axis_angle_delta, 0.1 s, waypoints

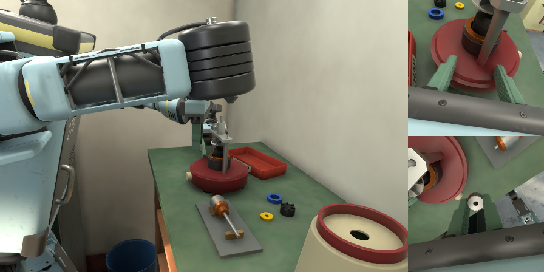R 393 -32 151, 0 0 -100, -39 -92 0, 22. L 488 106 66, -7 -89 -45, -100 8 0, 60. Base. Camera 221 -726 399, 25 92 -30, 97 -25 3

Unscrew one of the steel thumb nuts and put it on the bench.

right position: -2.2 -0.5 -3.0; rotation: 0.01 0.01 -1.00 24.5; gripper: 0.0
left position: 0.0 0.0 -1.0; rotation: 0.77 -0.49 0.40 1.0
base: 0.0 0.0 0.0
